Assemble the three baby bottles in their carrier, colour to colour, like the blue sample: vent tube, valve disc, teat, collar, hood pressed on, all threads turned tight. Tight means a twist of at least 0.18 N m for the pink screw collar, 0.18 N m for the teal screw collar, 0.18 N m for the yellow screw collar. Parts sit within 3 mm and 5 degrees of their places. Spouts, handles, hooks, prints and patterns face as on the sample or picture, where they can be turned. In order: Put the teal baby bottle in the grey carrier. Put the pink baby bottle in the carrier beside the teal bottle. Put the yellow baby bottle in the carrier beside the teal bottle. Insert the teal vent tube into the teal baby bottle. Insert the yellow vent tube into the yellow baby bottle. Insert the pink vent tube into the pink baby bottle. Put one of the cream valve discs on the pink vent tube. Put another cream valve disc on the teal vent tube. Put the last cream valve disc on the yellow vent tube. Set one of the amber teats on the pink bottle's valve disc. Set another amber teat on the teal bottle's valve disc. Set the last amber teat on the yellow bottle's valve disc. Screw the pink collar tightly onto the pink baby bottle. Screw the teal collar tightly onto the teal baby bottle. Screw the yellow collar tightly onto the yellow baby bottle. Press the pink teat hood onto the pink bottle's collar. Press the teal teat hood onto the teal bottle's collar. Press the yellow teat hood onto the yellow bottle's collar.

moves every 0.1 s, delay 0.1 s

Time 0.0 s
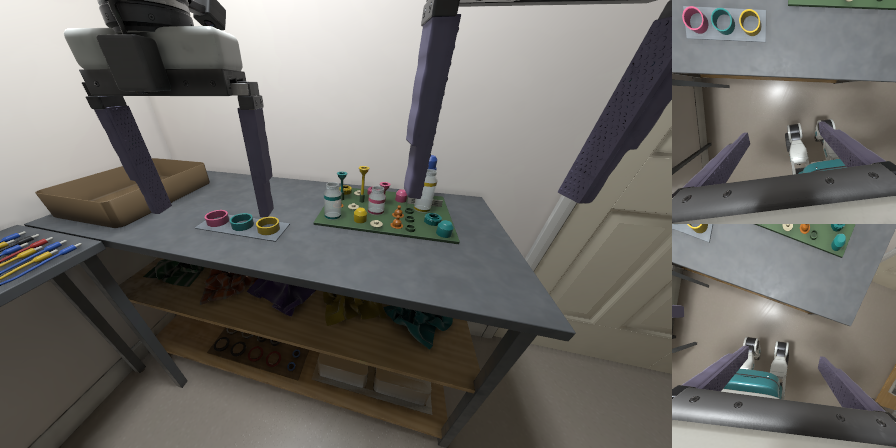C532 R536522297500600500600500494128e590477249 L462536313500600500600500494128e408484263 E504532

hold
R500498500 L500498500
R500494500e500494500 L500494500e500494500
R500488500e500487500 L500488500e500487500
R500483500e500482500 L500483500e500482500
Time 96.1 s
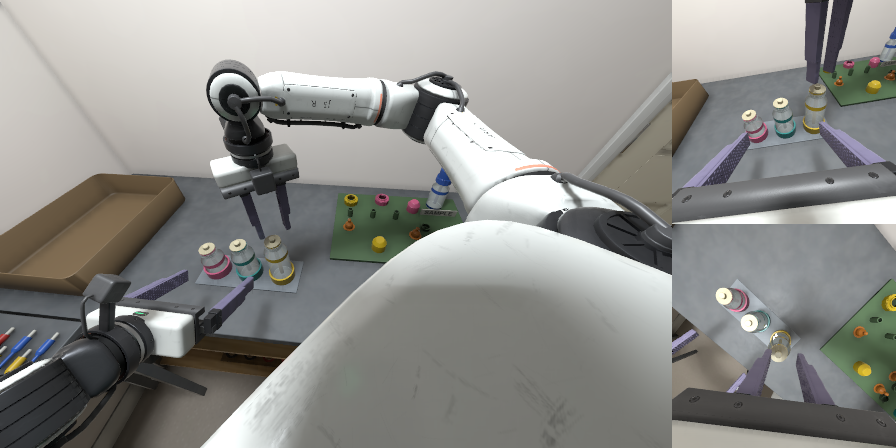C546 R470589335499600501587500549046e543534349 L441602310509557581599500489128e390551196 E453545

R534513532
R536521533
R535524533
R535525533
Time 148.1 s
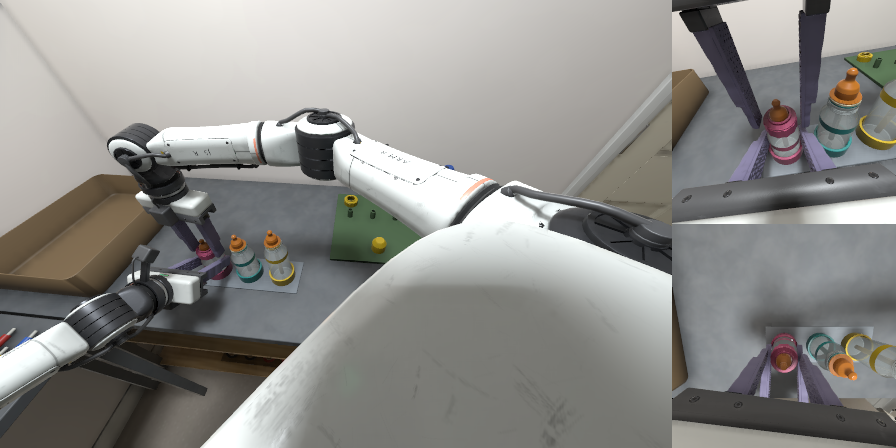C546 R422612335499600500600501496059e497541331 L422623337508557582599500489053e397556215 E453545

R499500500501448500500
R500500500500448500500
R500500500500448500500
R500500500500448500500
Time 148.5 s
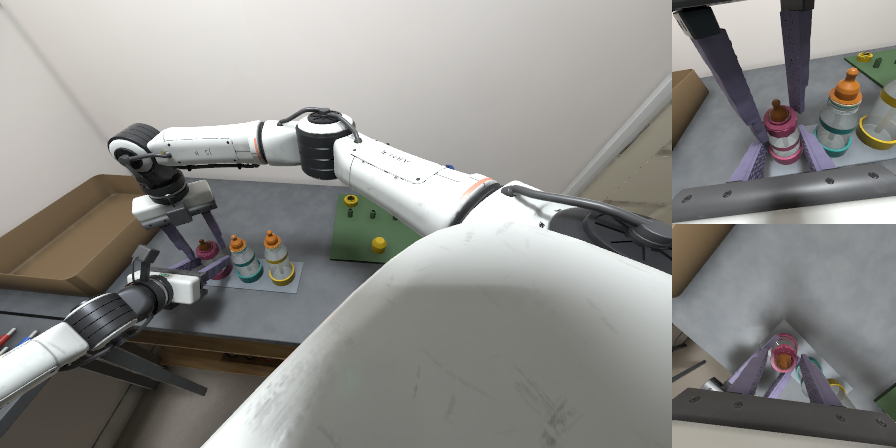C546 R421612335499600500574501567059e497541331 L422623337508557582599500489053e397556215 E453545

R500500500501448499500
R500500500501452499500
R500500500500470500500
R500500500500489500500
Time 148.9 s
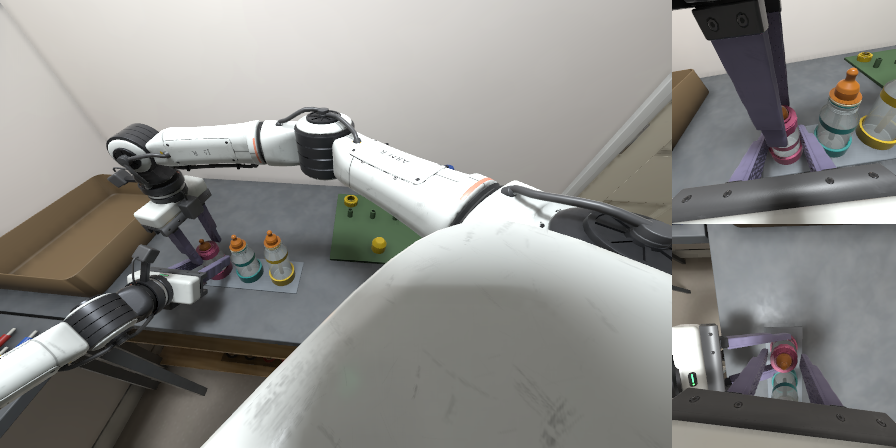C546 R421612335499600500518500598059e497541331 L422623337509557582599500489053e397556215 E453545

hold
R500500500
R500500501500501500485
hold
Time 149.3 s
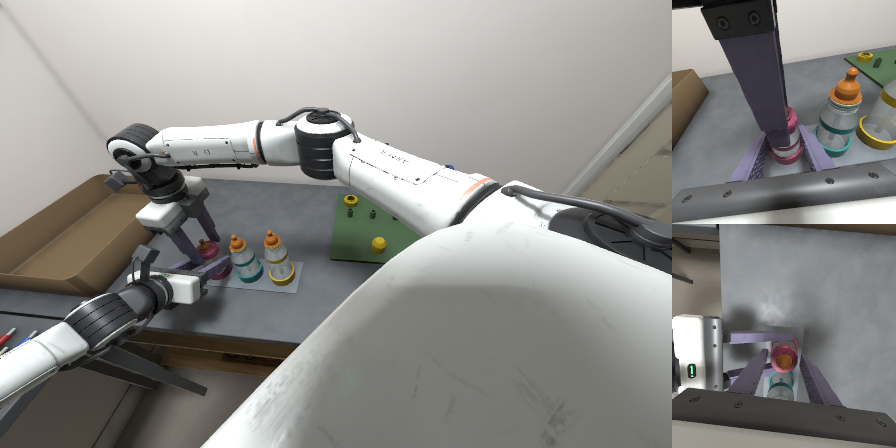C546 R421612335499600500516500599059e497541331 L422623337509557582599500489053e397556215 E453545

R500500500
hold
R500500500500503500500
R500500500500521500500
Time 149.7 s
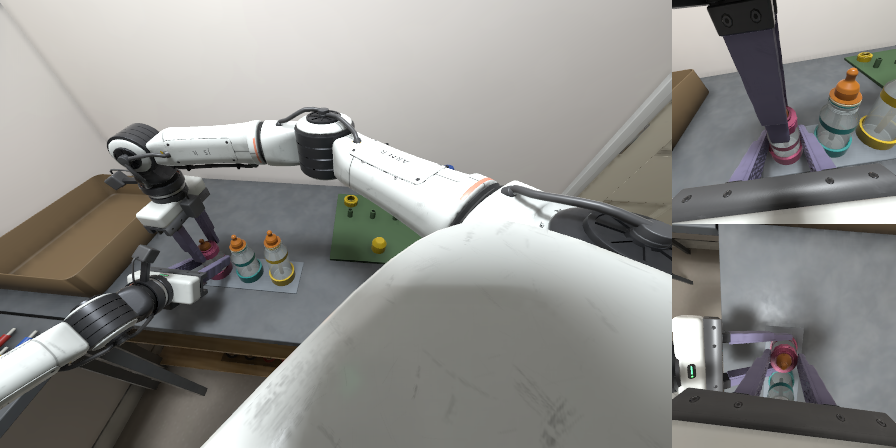C546 R421612335499600500519500598048e497541331 L422623337509557582599500489053e397556215 E453545

R500500500500541500500
R500500500500551500500
R500500500500552501500
R500500500500552501500
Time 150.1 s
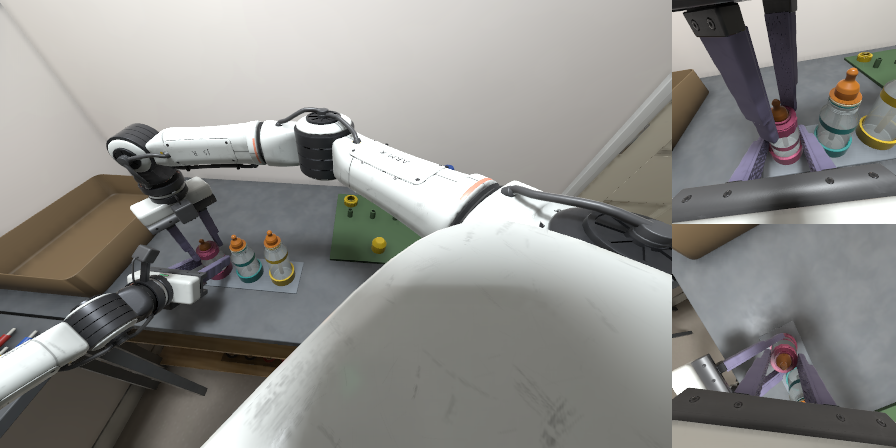C546 R421612335499600501577500564048e497541331 L422623337509557582599500489053e397556215 E453545

R500500500499552501500
R500500500499552500500
R500500500499551500500
R500500500500545501500
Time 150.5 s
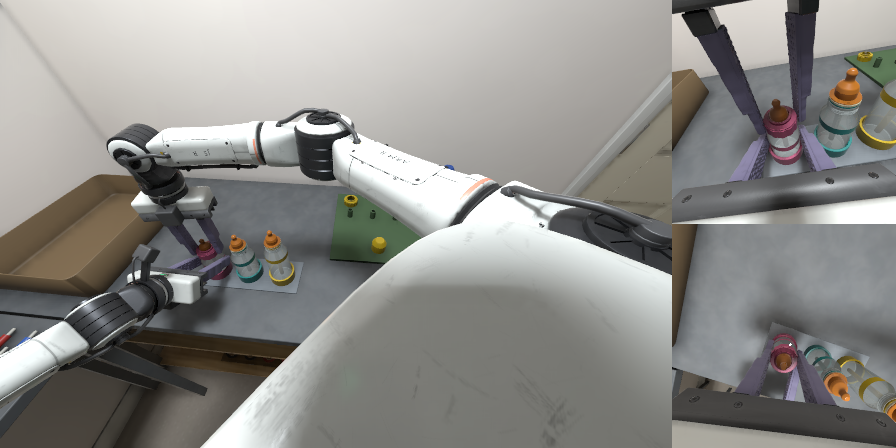C546 R422612335500600500600500492048e497541331 L422623337508557582599500489053e397556215 E453545

R500500500500539501500
R500500500500536501500
R499500500500533501500
R499500500500520501500
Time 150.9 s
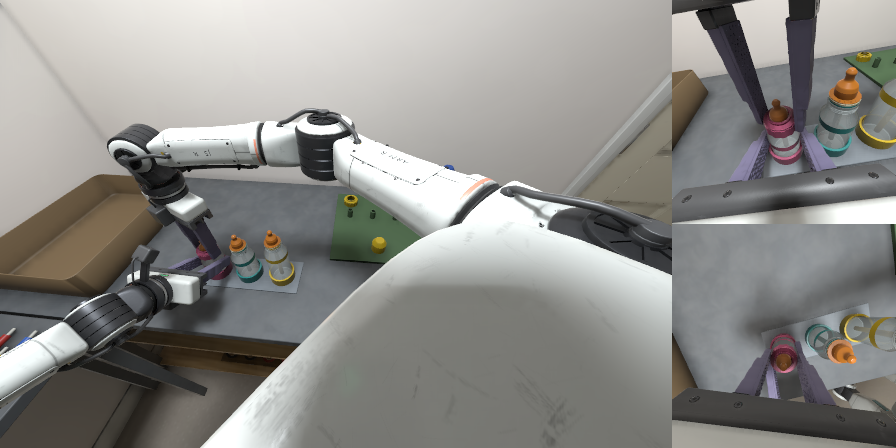C546 R422612335499600501584501446047e497542331 L422623337509557582599501489053e397556215 E453545

hold
R500500500500503500500
R500500500500502500500
hold
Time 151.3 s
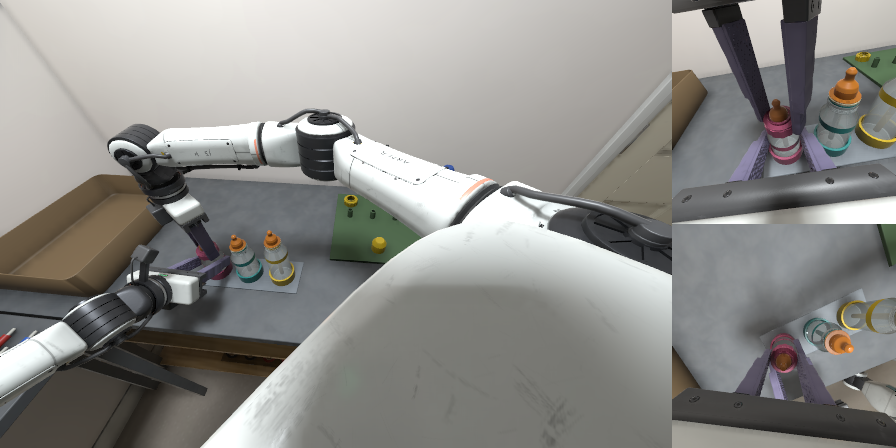C546 R422612335499600501578501437047e497542331 L422623337509557582599500488053e397556215 E453545

hold
R499500500500501500515 L500500500499498500519
hold
L500500500500499500500
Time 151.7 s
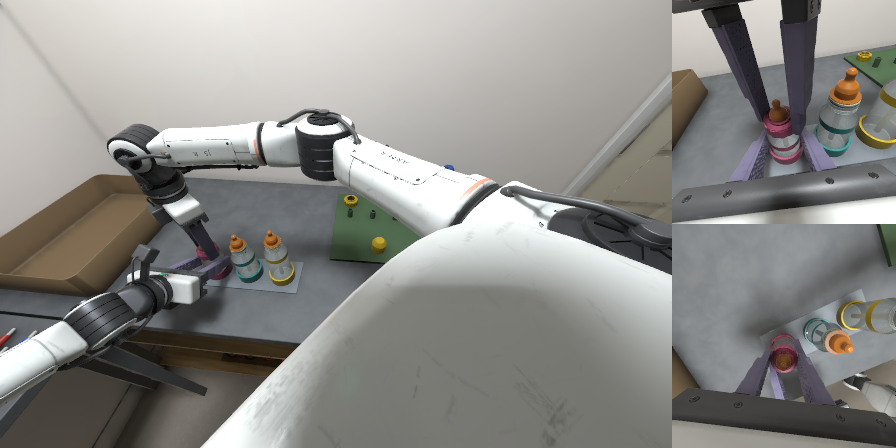C546 R422612335500600501578501437047e497542331 L422623337509557581599500489053e397556215 E453545

hold
hold
hold
hold
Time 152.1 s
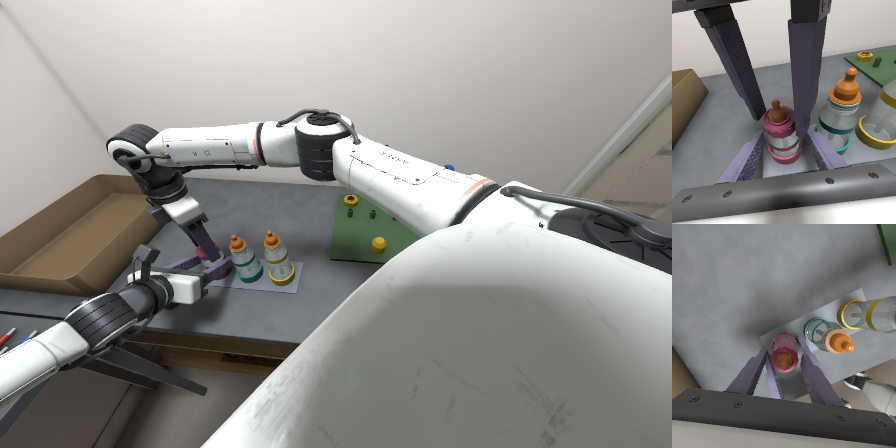C546 R421612335499600501577501437062e497542331 L422623337508557582599500490072e397556215 E453545

hold
R501491500500500500504 L499494493
R501479500 L498488484
R500465500 L498482475
R502456501 L503480471
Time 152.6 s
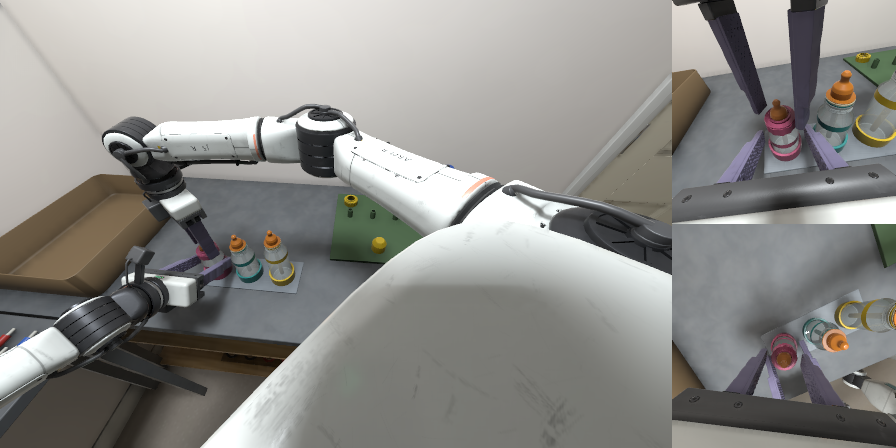C546 R422606335499600501577501436066e497538331 L421619332508557582599500490072e394554208 E453545

R510454505 L517483477
R520460509 L532488486
R532476515499499500500 L541493493
R541492519 L542495498e506510513
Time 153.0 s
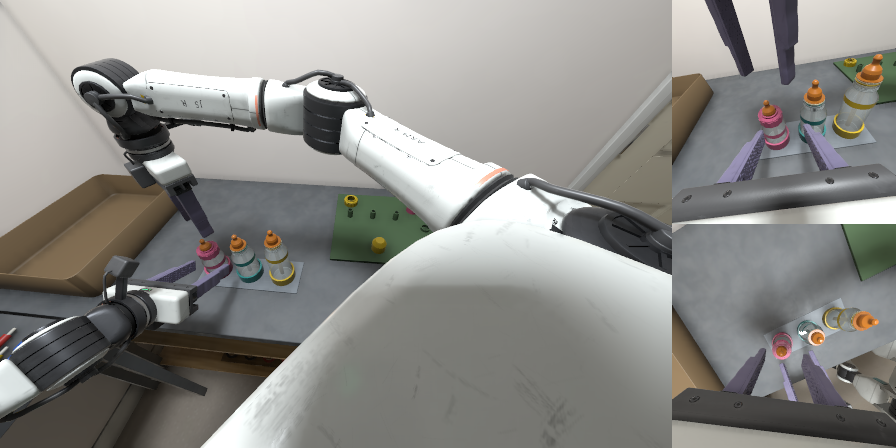C546 R426589337499600501577501436066e501531334 L429613324508557582599500490072e392555203 E453545

R547504521500498499500e546502523 L532500505e507508517
R548510520e548504520 L518505509
R549511517500499499500e548505516 L506505507
R550512515499498499500
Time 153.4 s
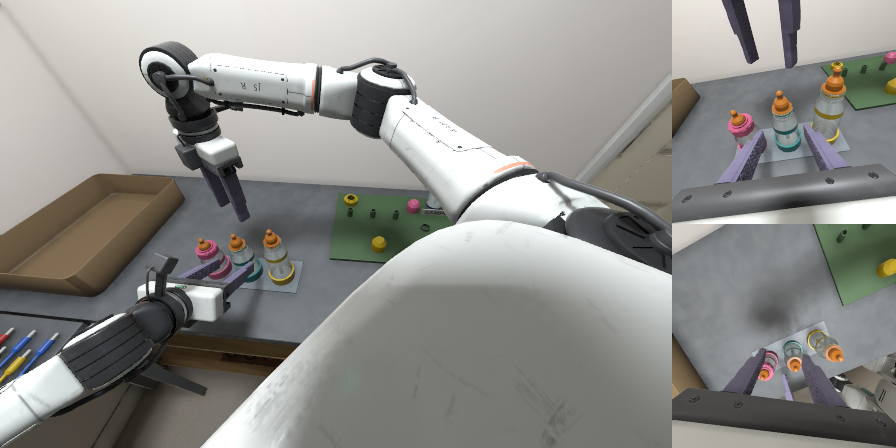C546 R445588345499600501579502438066e520531344 L442612325508557582599501490072e395559209 E453545

R551512513 L500500500
R551510510499499500500
R551511508500498500500
R551512507500498499500
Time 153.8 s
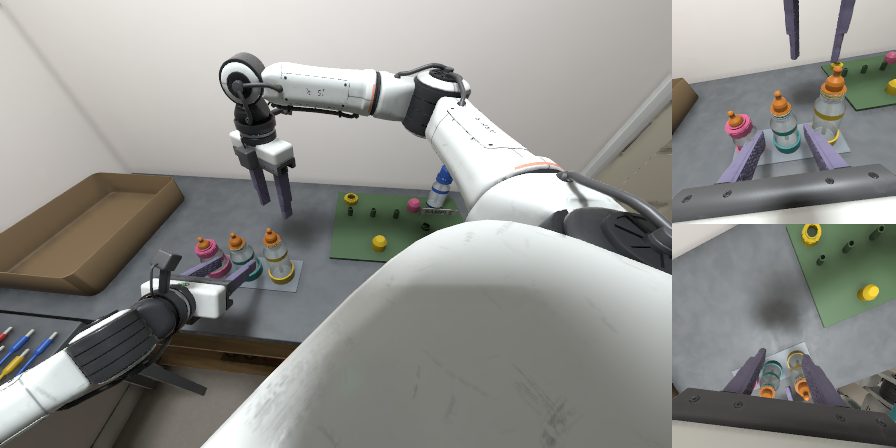C546 R470592352498600501580502440066e549533349 L442611326508557582599500490072e395558210 E453545

R552512506
R552511505500499499500
R552511504500498499500
R552511504499498499500
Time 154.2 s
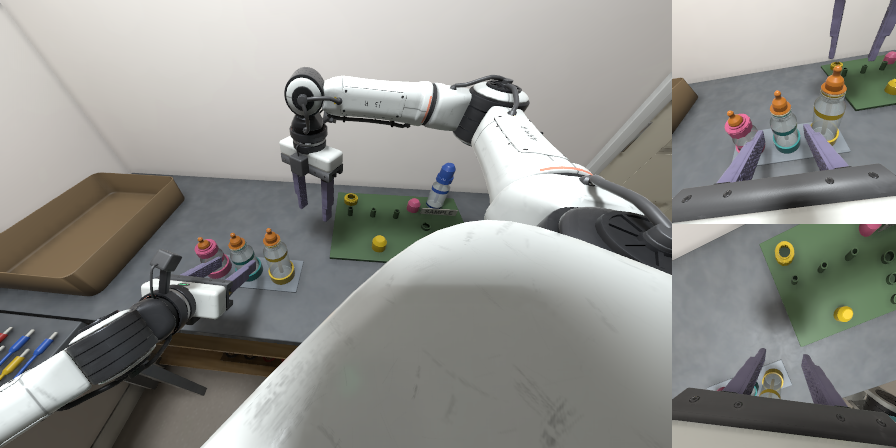C546 R490597354499600501581502442066e566536346 L442611326508557582599500490072e395558210 E453545

R552512503e546500479
R552512502500499499500
R552511502500498500500
R553511502
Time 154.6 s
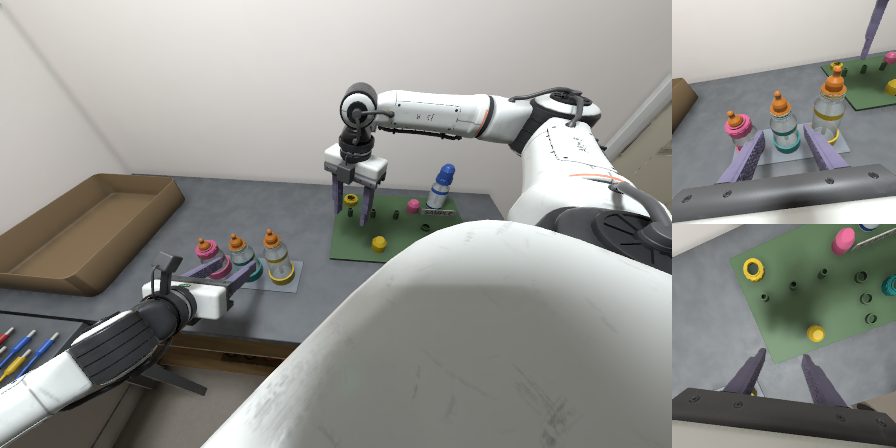C546 R513603356499600501583501444066e586537337 L442612326508557582599500490072e395559210 E453545

R552511502500498499500
R552511502500498499500
R552511502
R552511502500499499500
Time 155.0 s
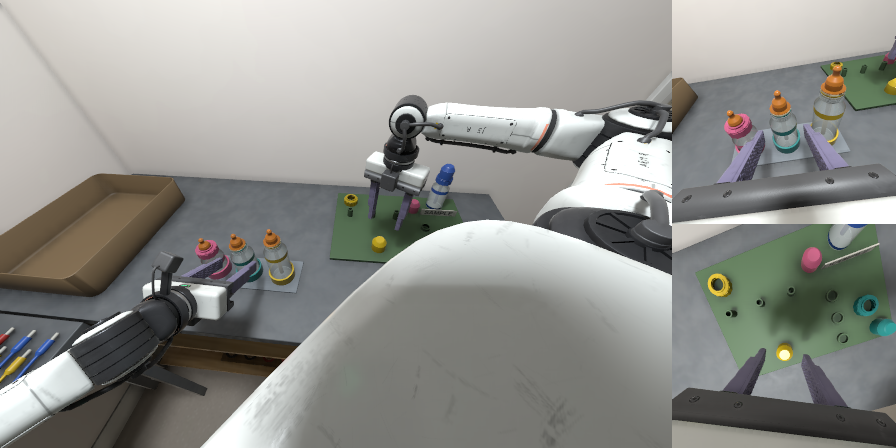C546 R539608357499600501585501447066e607537319 L442612326508557582599500490072e395559210 E453545

R552512502500498499500e524500466
R552512503
R552511503500499500500
R552511502500498500500
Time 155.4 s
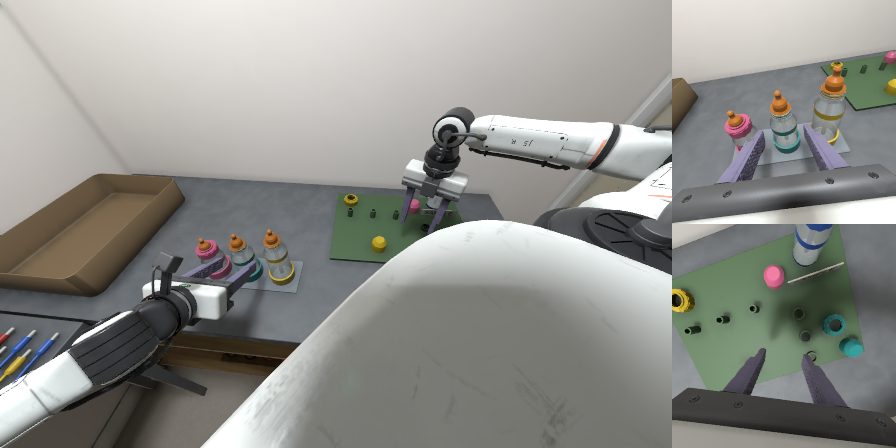C546 R561614359499600501586501448066e616536304 L442612326508557582599500490072e395559210 E453545

R550512502500498499500e511500474
R547512502
R535511502500499500500
R523510500
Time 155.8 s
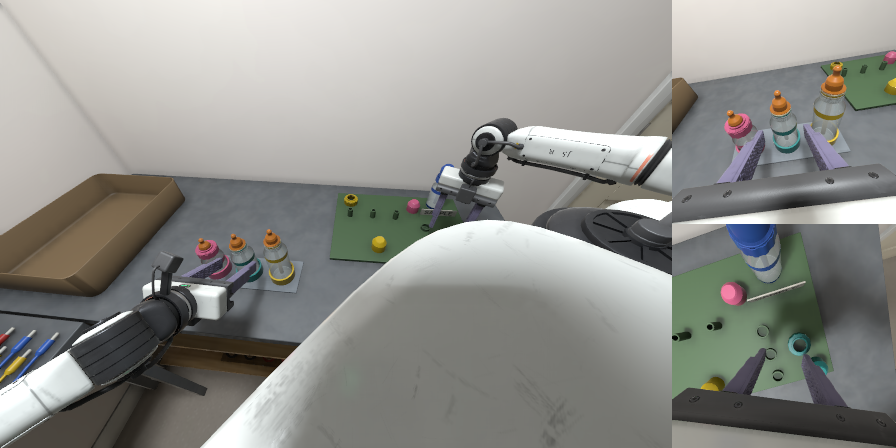C546 R580618360499600501587501450066e619536296 L442612326508557582599500490072e395559210 E453545

R511506500
R504502500
hold
hold
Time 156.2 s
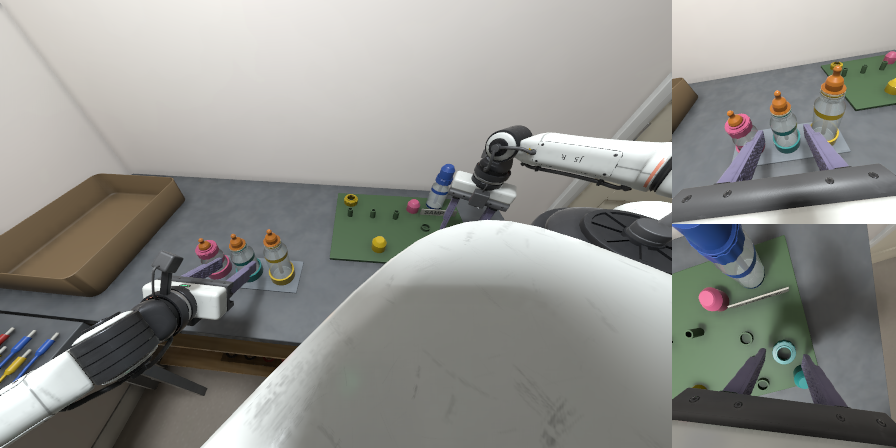C546 R587621360499600500587501451066e620536294 L442612326508557582599500490072e395559210 E453545

hold
hold
R499509501500500499500
R499517501
R500519500
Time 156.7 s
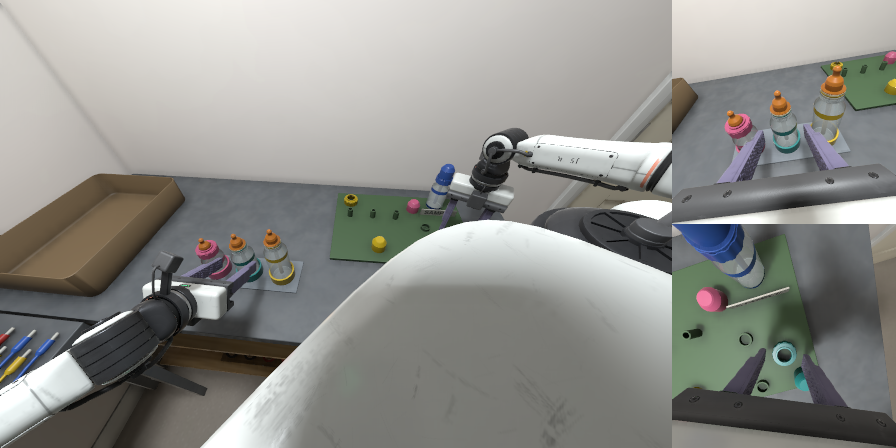C546 R587624360500600500587500451066e620536296 L442612326508557582599500490072e395559210 E453545

R501517500e500505502
R500510500
hold
hold
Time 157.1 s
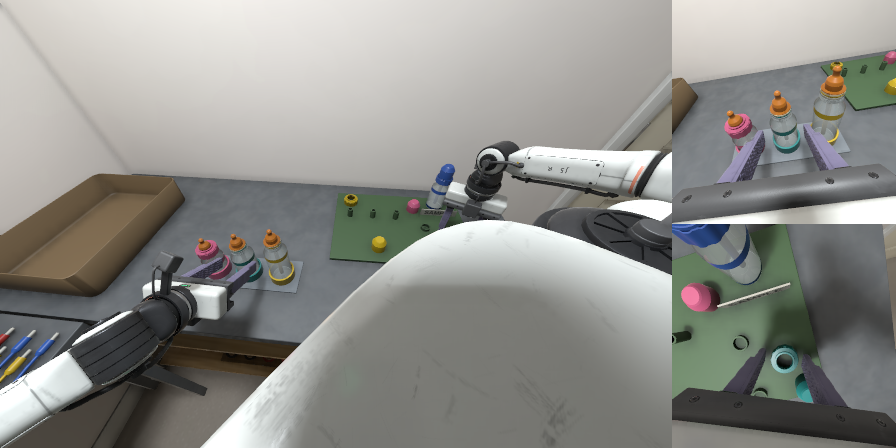C546 R587629360500600500587500451066e619537296 L442612326508557582599500490072e395559210 E453545

hold
R501500500500500500478
hold
hold
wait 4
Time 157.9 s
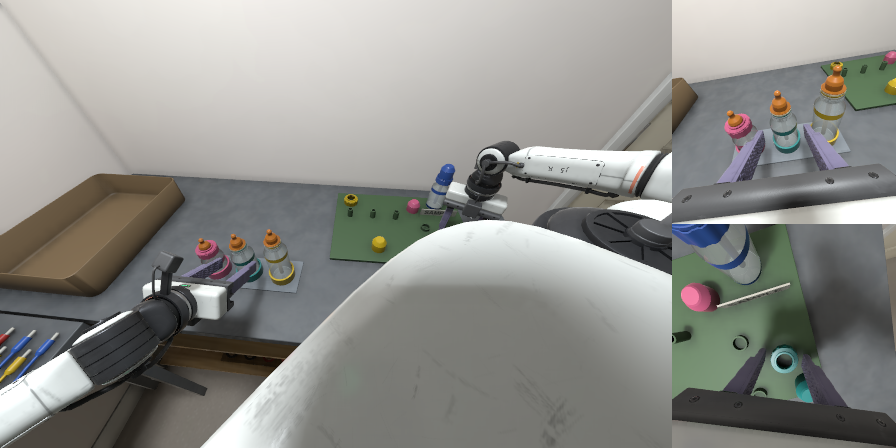C546 R587629360500600500587500451066e619537296 L442612326508557582599500490072e395559210 E453545

hold
hold
hold
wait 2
R496493499500499500505
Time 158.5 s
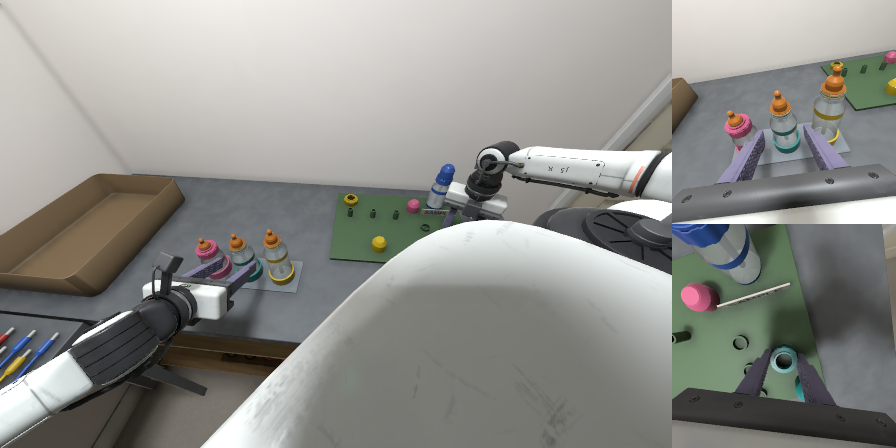C546 R587629360500600500587500451048e619537296 L442612326508557582599500490072e395559210 E453545

R491486498500498500500
R478482496500495500500
R463480494500492500500
R453480492500491500500e495501514
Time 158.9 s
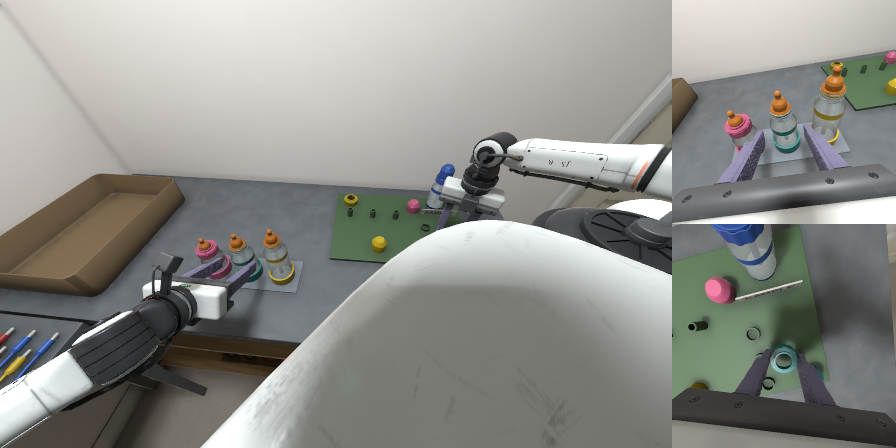C546 R577622358500600501590500457048e619536298 L442612326508557582599500490072e395559210 E453545

R450481491500490500500e492504520
R449481491499489500500e489504525
R448481491499489501500
R447482491500489501500
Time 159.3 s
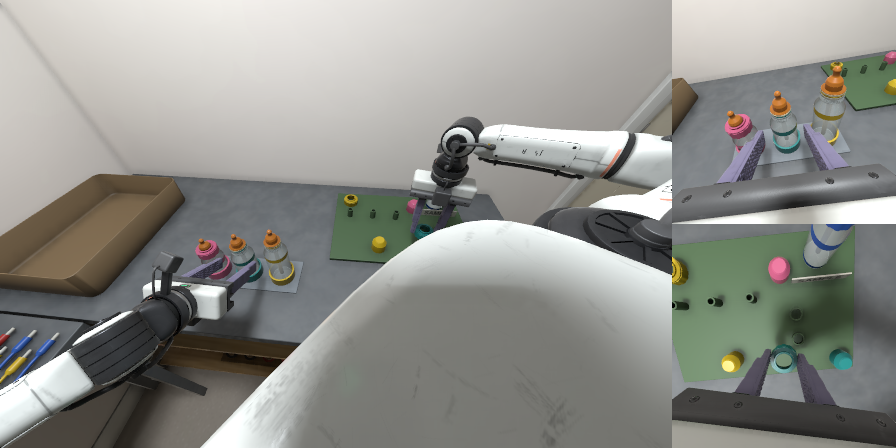C546 R555613354500600501596500472048e614537308 L442613326508557582599500490072e395559210 E453545

R448482490500489501500
R448482490500489500500
R448482491499489500500
R448482491499489500500
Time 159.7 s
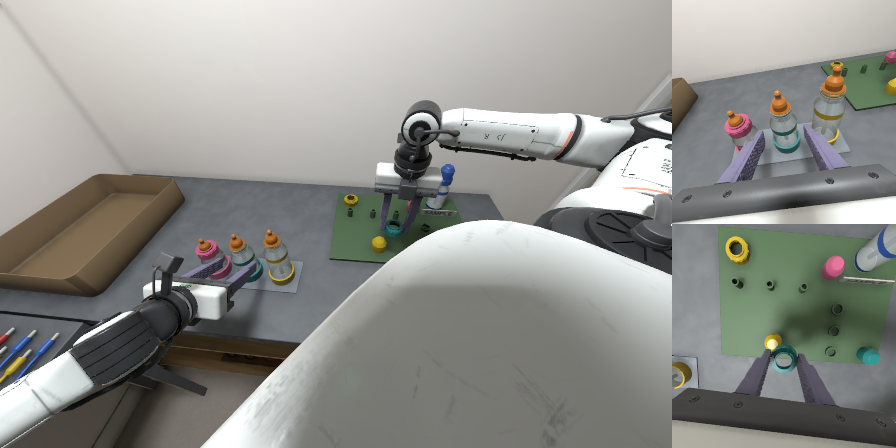C546 R532605349500600501599500489048e603537324 L442613326508557582599500490072e395559210 E453545

R448482491500490501500
R448482491500489501500
R448482491500489501500
R448482491500489501500
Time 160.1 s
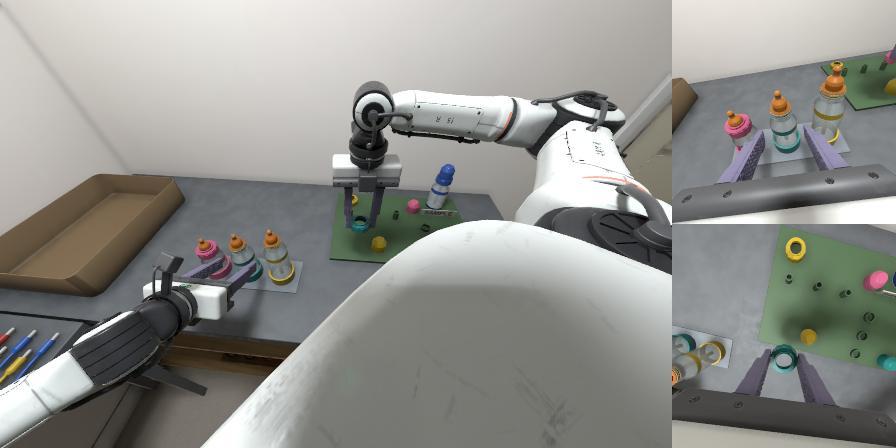C546 R512598346500600500600500503048e589537335 L442613326508557582599500490072e395559210 E453545

R449482491500489500500e450492523 Le500501500
R449482490500489500500e447490519
R448481491500490501500e447489514
R448482491500489501500
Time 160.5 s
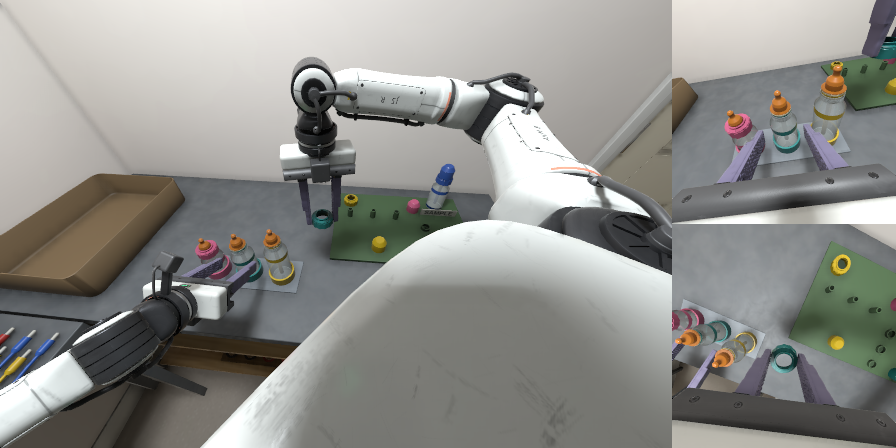C546 R490590341500600500598500519048e567535346 L442612326508557582599500490072e396559210 E453545

R448482491500489501500
R448482490500489501500
R448483490500489501500
R447487491500489501500
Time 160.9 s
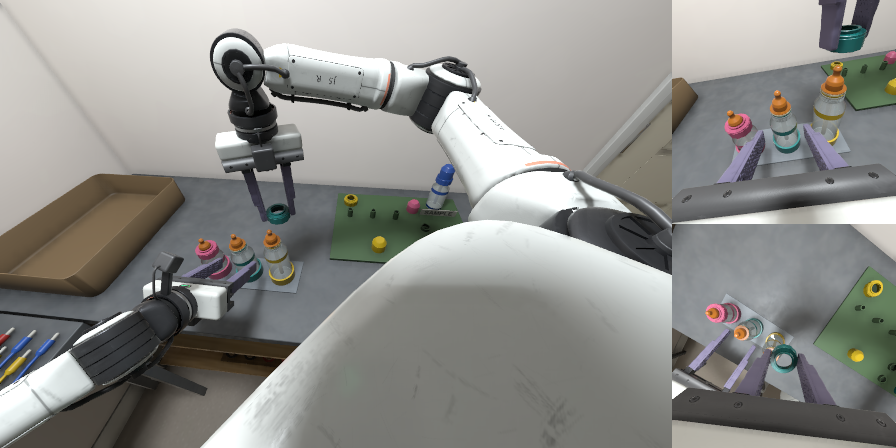C546 R467582337500600500593500536048e543530348 L442613326508557582599500490072e396559210 E453545

R448494491501490501500
R456510492501491501500
R467524495501493501500
R481529498500496501500
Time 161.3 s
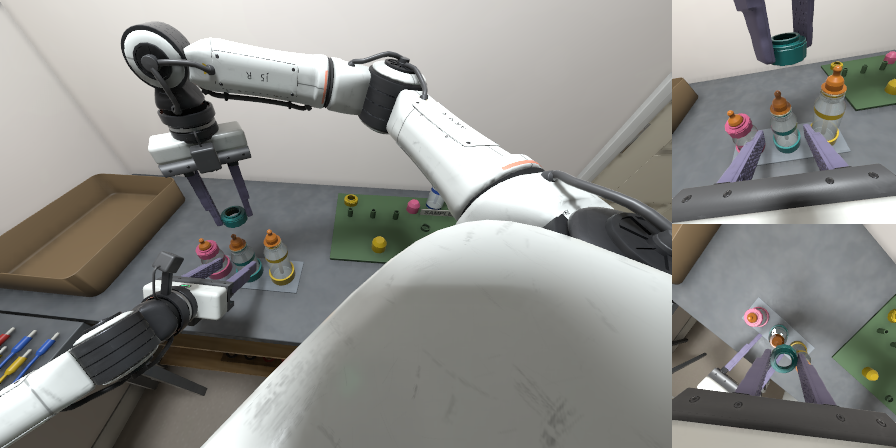C546 R445585333500600500587500550048e519530343 L442613326508557582599500490072e396559210 E453545

R492525500
R499515500
hold
hold
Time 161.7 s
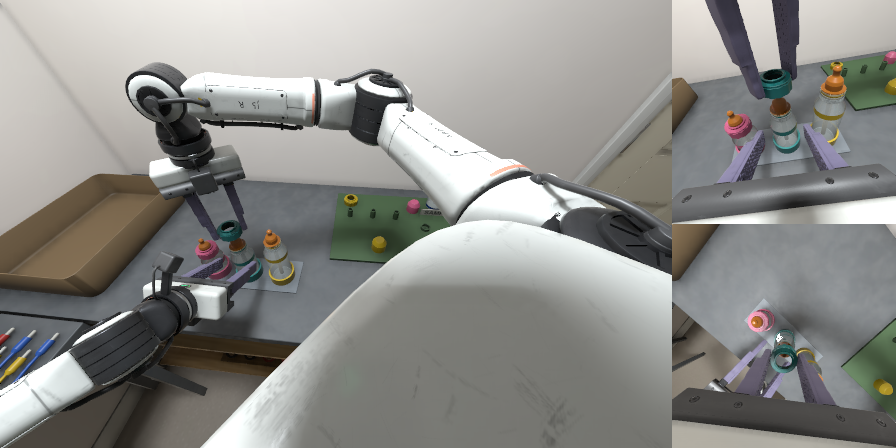C546 R443591332499600500586501551048e517533343 L442612326508557582599500490072e395559209 E453545

hold
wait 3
R500510501501500500500 L501504505
R500520501 L502508511
R501524501501499500500 L502511516
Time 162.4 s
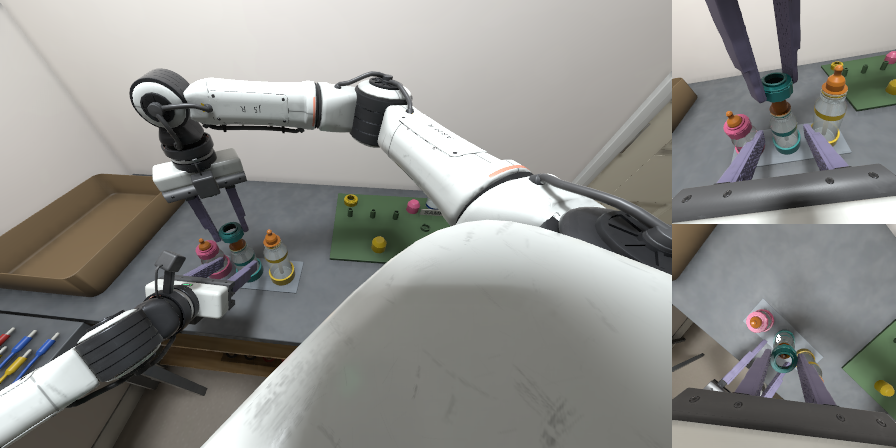C546 R443596333499600501586500551048e518535343 L443614328508557582599500490072e397560212 E453545

R501521501 L502512519
R500517499e500504500 L502511515
R500513499 L502508510
R500507500 L501504505
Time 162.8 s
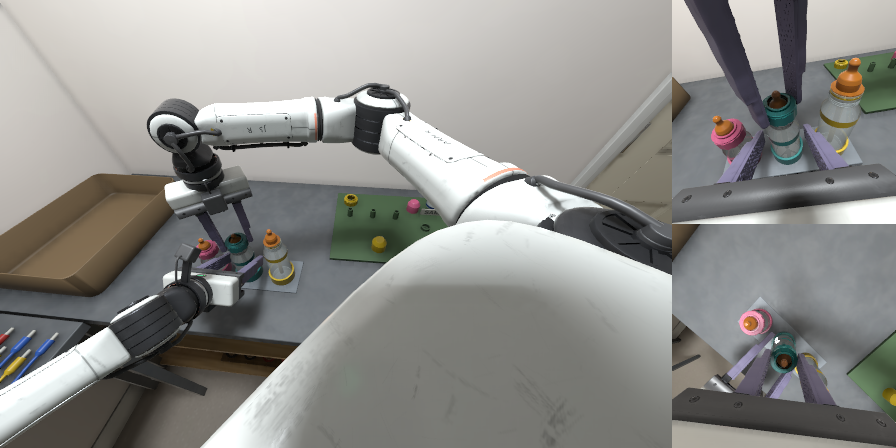C546 R443603333499600502586500551048e518537343 L443618335508557582599500490072e400562217 E453545

hold
hold
hold
L500500500500500500475
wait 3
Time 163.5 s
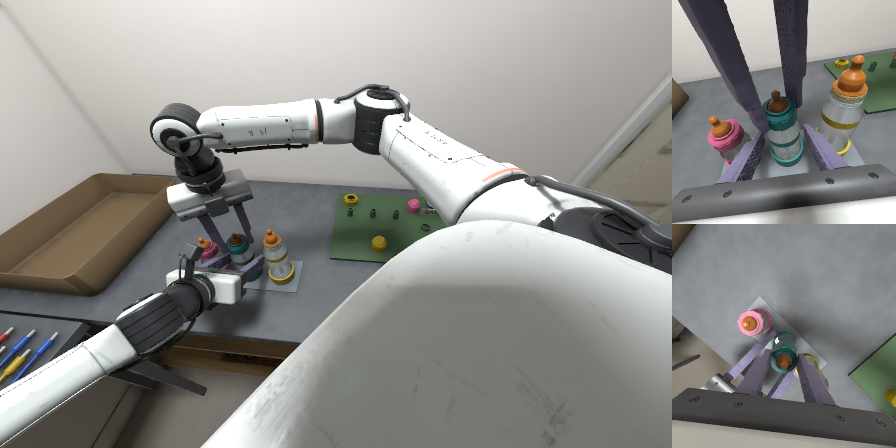C546 R443603333499600501586500551048e518537343 L443618335508557582599500490063e400562217 E453545

hold
hold
hold
L499500500500500500494
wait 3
R500501500500523501500
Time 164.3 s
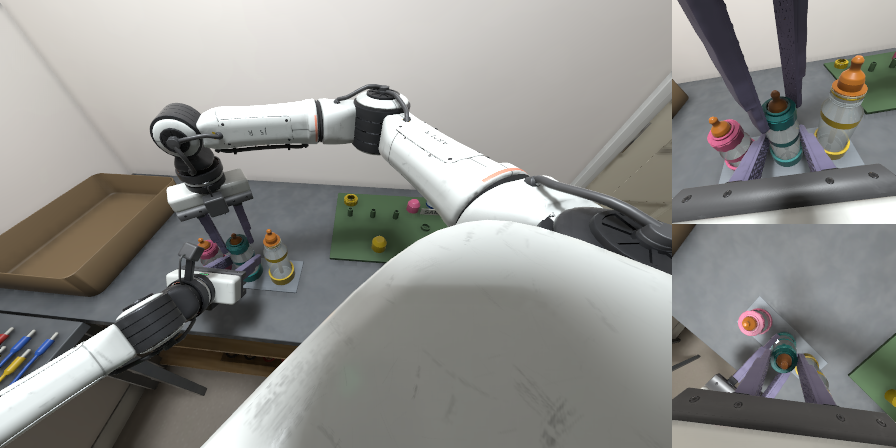C546 R443603333499600501586500551048e518537343 L443619335508557582599500490052e400562217 E453545

R500501500500545501500
R500501500499553501500
R499501500499553501500
R500501500500553501500
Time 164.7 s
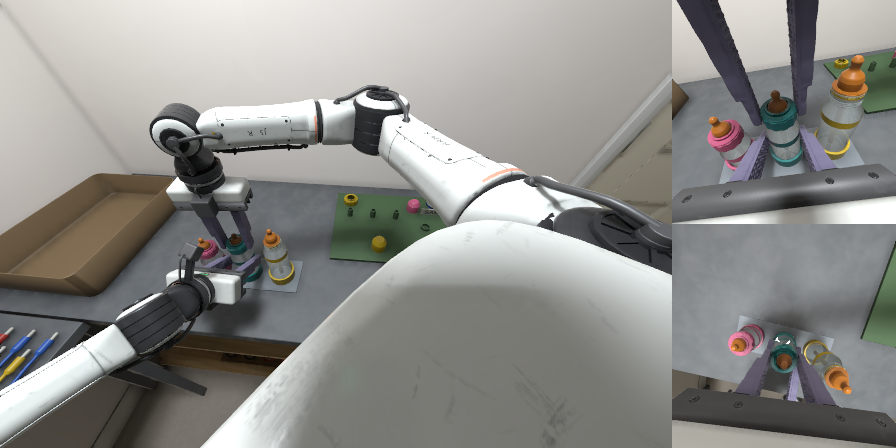C546 R443603333500600501598500481048e518538343 L443619335508557582599500490052e400562217 E453545

R500501500500553501500 L500500500
R500501500500554502500
R500501500500554502500
R499501500500553501500
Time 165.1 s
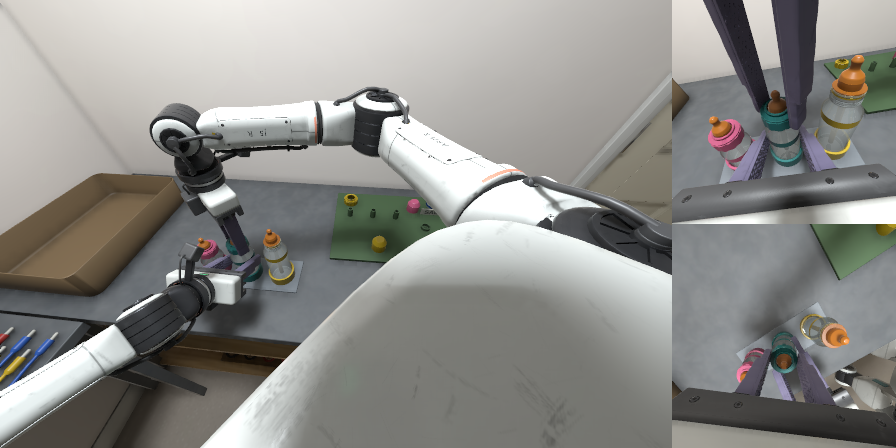C546 R443603333499600501562501422048e518538343 L443618335508557582599501490052e400563217 E453545

R499501501500553501500
R499501501501554501500e501496501
R500501501501554501500
R500500501501553501500
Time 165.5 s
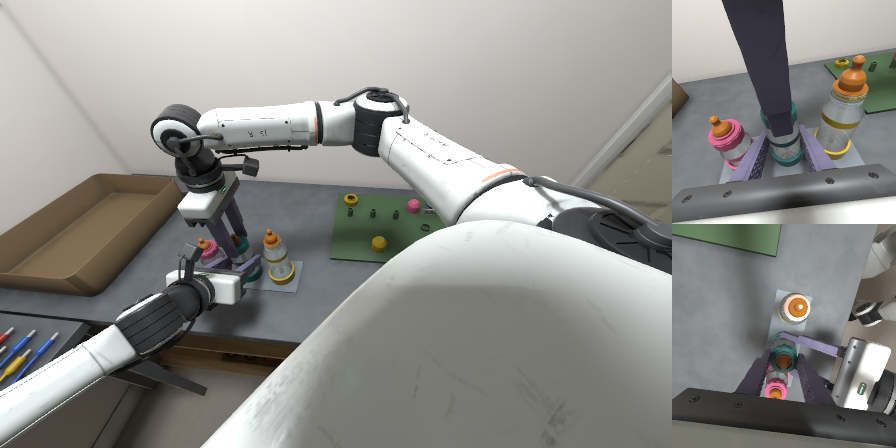C546 R443604333499600501487501401048e518538343 L443619335508557582599500490052e400563217 E453545

R500500501500553501500
R500500501500554501500
R500500501500554501500
R499500501500554501500
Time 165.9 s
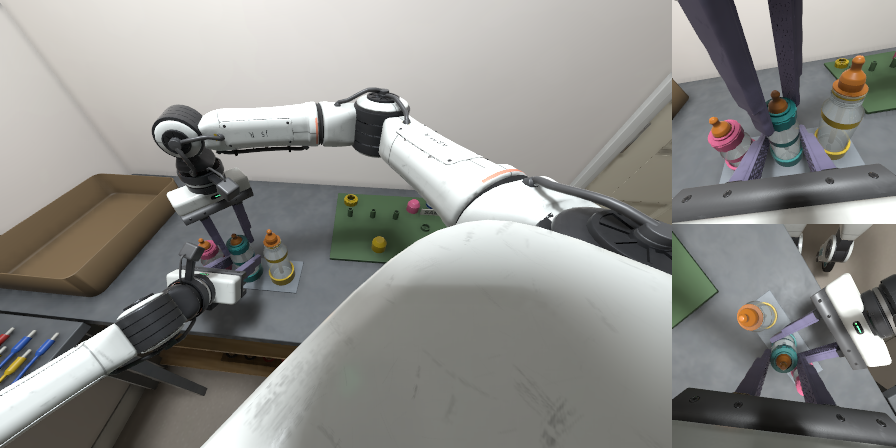C546 R443604333499600501414500449048e518539344 L443619335508557582599501490052e400562217 E453545

R499500501500554501500
R499500501500553501500 L500500500500500499500
R500500501500553501500
R500500501500554501500
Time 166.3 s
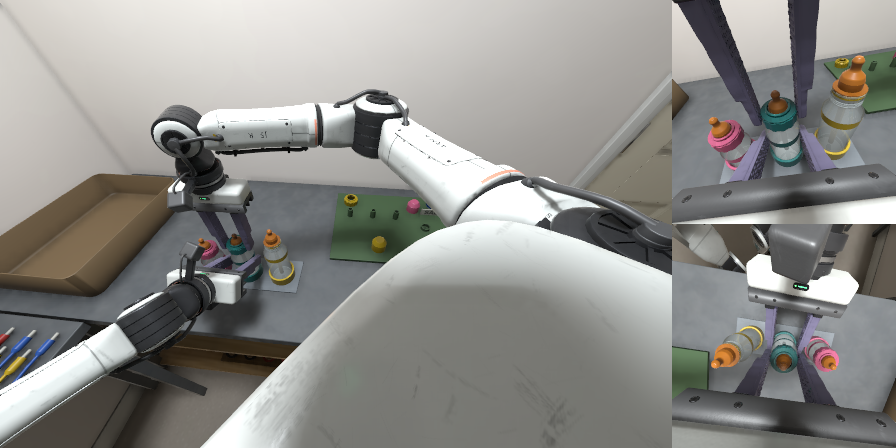C546 R443604333500600501401499517048e518539343 L443619335508558581599501490052e400562218 E453545

R500500500501554501500
R499500500501554501500
R499500500500550502500
R500500501500531501500
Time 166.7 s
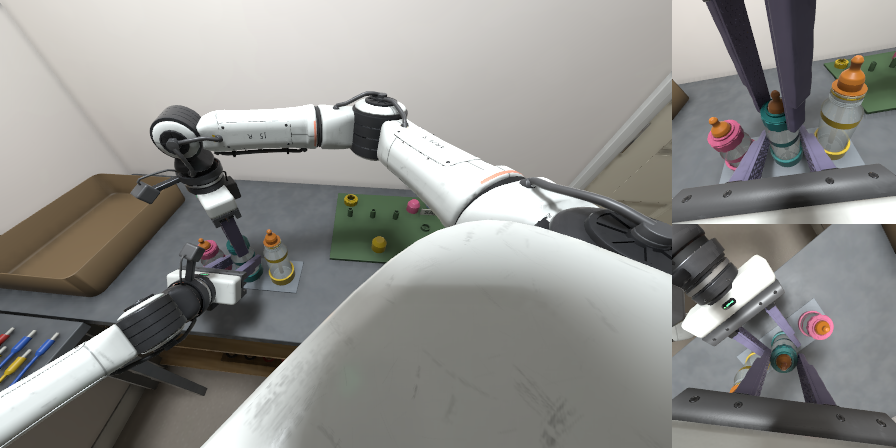C546 R443604333500600501444499583048e518540343 L443619335508557582599501489052e400563217 E453545

R500500501501511501500
hold
hold
R500500501501500500511
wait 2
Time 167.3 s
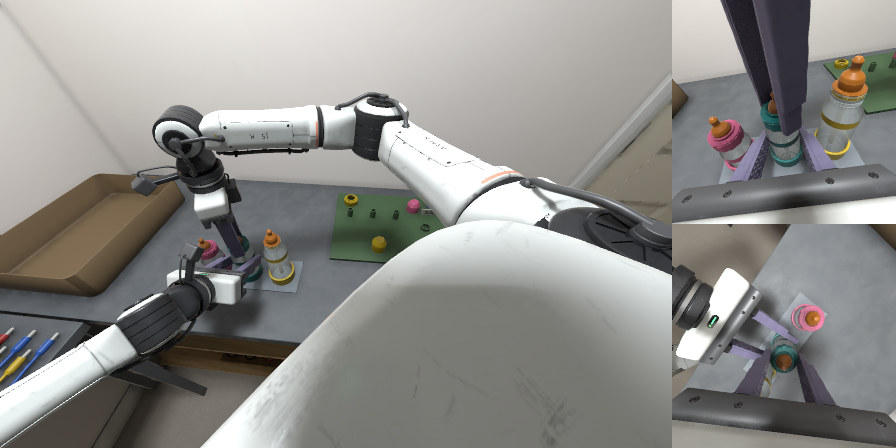C546 R443604333499600500460499592048e518540343 L443619335509557582599500490052e400563217 E453545

hold
hold
R500500499
hold
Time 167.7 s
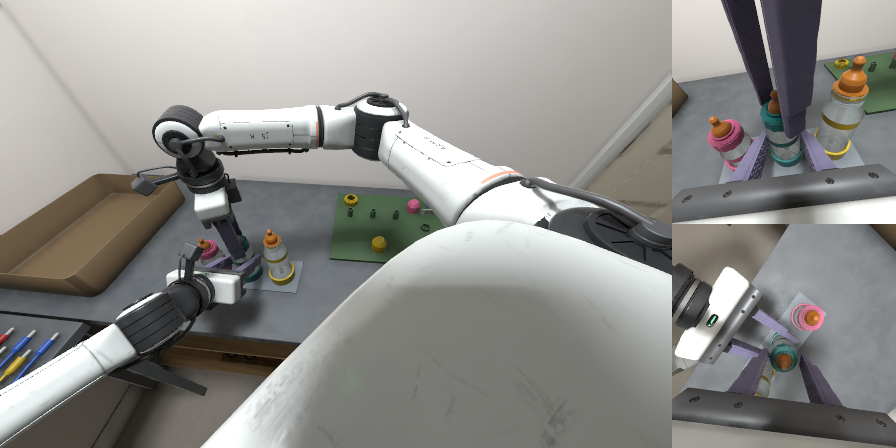C546 R443604333499600501460498592059e518540343 L443619335509557582599500490052e400562217 E453545

hold
hold
R500500500500478499500e500496500
R500500500500456499500
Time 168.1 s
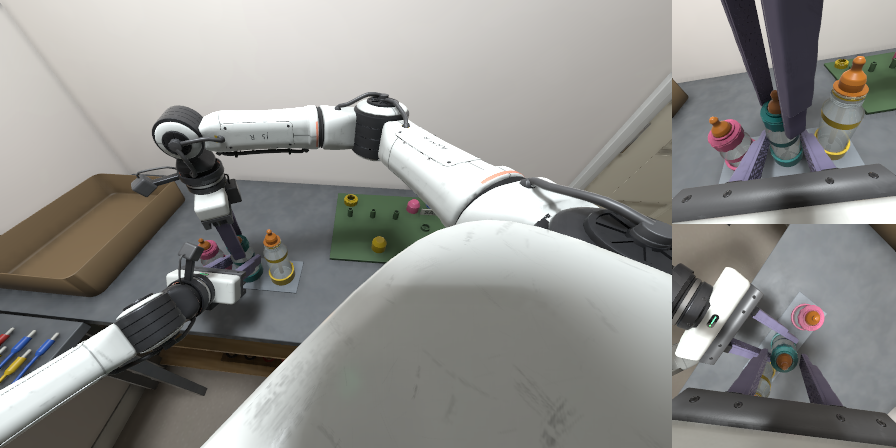C546 R443604333499600501449498586059e518539343 L443619335509557582599500490052e400562217 E453545

R500500500500448499500
R500500500500448500500
R500500500500448500500
R500500500501448499500
